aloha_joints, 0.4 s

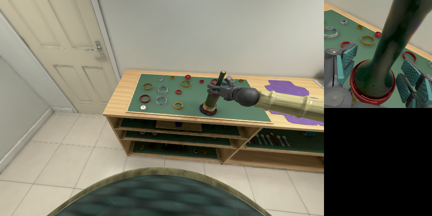R joints 109 70 58 127 22 37 79, 759 -273 207, 85 27 -46, 31 -95 0, 82. Torso joints 661. Base. Camera 129 6 688, 67 6 -74, 8 -100 0
[1.910, 1.216, 1.008, 2.219, 0.390, 0.654, 1.375, 0.73, 0.661, 0.000, 0.000, 0.000]

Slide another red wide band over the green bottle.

[1.825, 1.206, 1.017, 2.202, 0.273, 0.647, 1.450, 0.73, 0.661, 0.000, 0.000, 0.000]
